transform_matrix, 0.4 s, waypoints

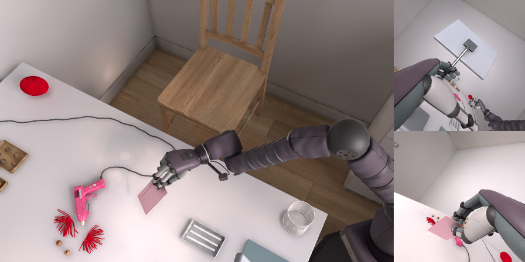R 737 -460 871, 74 12 -66, 65 10 75, 0, tips 15 33 139, 23 44 140, 6 45 141, -9 36 58, -23 35 52. L 475 70 1021, 10 -100 -1, -95 -9 -31, 114, tips 15 24 137, 21 -109 141, 4 -109 141, -13 -110 136, -28 -111 118. Camera 693 5 1921, -9 -51 -86, -97 25 -4
right matrix: -0.159 0.648 0.745 0.737 0.987 0.102 0.122 -0.460 0.003 0.754 -0.656 0.871; gripper: 0.000; thumb: 0.015 0.033 0.139; index: 0.023 0.044 0.140; middle: 0.006 0.045 0.141; ring: -0.009 0.036 0.058; little: -0.023 0.035 0.052
left matrix: -0.309 -0.946 0.098 0.475 -0.036 -0.091 -0.995 0.070 0.950 -0.312 -0.006 1.021; gripper: 0.114; thumb: 0.015 0.024 0.137; index: 0.021 -0.109 0.141; middle: 0.004 -0.109 0.141; ring: -0.013 -0.110 0.136; little: -0.028 -0.111 0.118

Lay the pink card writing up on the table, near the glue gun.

right matrix: -0.237 0.623 0.745 0.809 0.971 0.155 0.180 -0.380 -0.003 0.767 -0.642 0.852; thumb: 0.015 0.040 0.137; index: 0.022 0.041 0.139; middle: 0.006 0.042 0.138; ring: -0.009 0.035 0.058
left matrix: -0.311 -0.946 0.097 0.474 -0.036 -0.090 -0.995 0.070 0.950 -0.313 -0.006 1.022
